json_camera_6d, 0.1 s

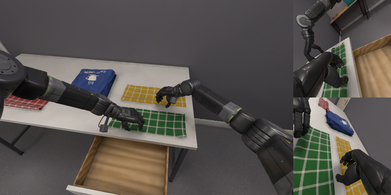R 94 34 774, -7 66 75, -75 -53 40, 38, tips 15 20 124, 21 74 125, 4 74 125, -13 74 122, -27 76 110. L -62 154 671, 12 69 71, -98 18 -1, 37, tips 14 -21 124, 21 -73 125, 4 -73 125, -12 -74 122, -28 -75 109. Base. Head -3 45. Camera 1484, 0 -71 -71
{"right": {"position": [0.094, 0.034, 0.774], "rotation": [-0.663, 0.530, -0.529, -0.746, -0.530, 0.403], "gripper": 0.038, "thumb": [0.015, 0.020, 0.124], "index": [0.021, 0.074, 0.125], "middle": [0.004, 0.074, 0.125], "ring": [-0.013, 0.074, 0.122], "little": [-0.027, 0.076, 0.110]}, "left": {"position": [-0.062, 0.154, 0.671], "rotation": [0.129, 0.703, -0.699, -0.984, 0.176, -0.005], "gripper": 0.037, "thumb": [0.014, -0.021, 0.124], "index": [0.021, -0.073, 0.125], "middle": [0.004, -0.073, 0.125], "ring": [-0.012, -0.074, 0.122], "little": [-0.028, -0.075, 0.109]}, "base": [0.000, 0.000, 0.000], "head": [-0.051, 0.781]}

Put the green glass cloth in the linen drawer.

{"right": {"position": [0.074, 0.042, 0.781], "rotation": [-0.544, 0.596, -0.590, -0.837, -0.434, 0.334], "gripper": 0.039, "thumb": [0.015, 0.020, 0.124], "index": [0.021, 0.074, 0.125], "middle": [0.004, 0.074, 0.125], "ring": [-0.013, 0.074, 0.122], "little": [-0.027, 0.076, 0.110]}, "left": {"position": [-0.043, 0.148, 0.685], "rotation": [0.051, 0.708, -0.704, -0.994, 0.102, 0.031], "gripper": 0.038, "thumb": [0.015, -0.021, 0.124], "index": [0.021, -0.072, 0.125], "middle": [0.004, -0.073, 0.125], "ring": [-0.012, -0.073, 0.122], "little": [-0.028, -0.075, 0.109]}, "base": [0.000, 0.000, 0.000], "head": [-0.051, 0.781]}
